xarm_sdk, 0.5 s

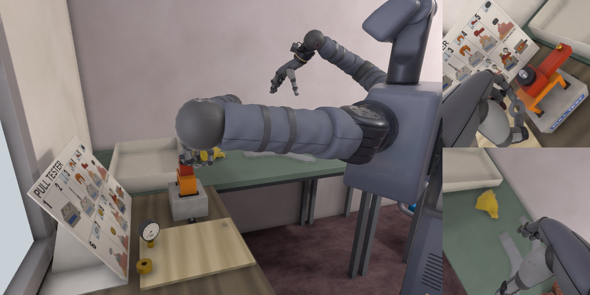R 500 -169 366, 0 0 -100, 100 0 0, 96, tips 15 -12 123, 21 106 124, 4 106 125, -13 107 122, -28 104 102. L 495 314 172, 0 0 -100, -70 -72 0, 15, tips 17 -25 107, 18 -66 109, 6 -45 64, -10 -41 58, -22 -41 52. Base. Camera -125 812 505, 68 -66 -32, -70 -71 -1
right.set_servo_cartesian([499.8, -169.1, 365.8, -180.0, 0.0, 89.9])
right.set_gripper_position(850)
right.move_thumb(14.9, -12.0, 123.1)
right.move_index(21.1, 105.6, 124.2)
right.move_middle(3.9, 106.3, 125.3)
right.move_ring(-12.5, 106.7, 121.6)
right.move_little(-28.1, 104.4, 102.2)
left.set_servo_cartesian([494.5, 314.1, 172.2, 179.8, 0.2, -44.4])
left.set_gripper_position(134)
left.move_thumb(17.1, -25.4, 107.1)
left.move_index(17.6, -66.2, 108.5)
left.move_middle(6.4, -44.9, 64.0)
left.move_ring(-10.3, -41.4, 57.5)
left.move_little(-21.5, -41.0, 52.3)
base.move(0.0, 0.0, 0.0)

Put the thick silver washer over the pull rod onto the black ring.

left.set_servo_cartesian([553.0, 316.6, 206.1, 180.0, 0.0, -44.4])
left.set_gripper_position(0)
left.move_thumb(16.6, -28.2, 105.2)
left.move_index(18.4, -60.9, 106.5)
left.move_ring(-9.7, -40.8, 57.8)
left.move_little(-21.0, -41.0, 52.3)
